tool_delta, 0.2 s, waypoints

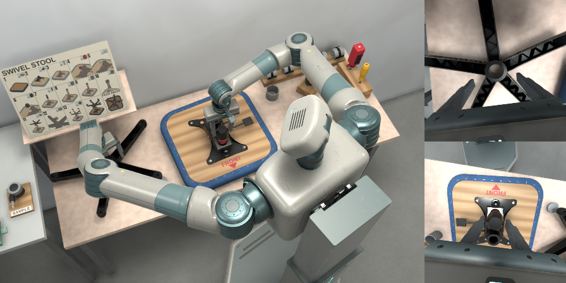R -23 1591 954, 0 100 0, -95 0 -32, 60. L -501 1694 869, 0 100 0, 81 0 58, 122. Base. Camera 1784, -3 87 49, 100 4 0

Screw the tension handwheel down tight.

R500500500500500434500 L500501499500500501500 B500500500
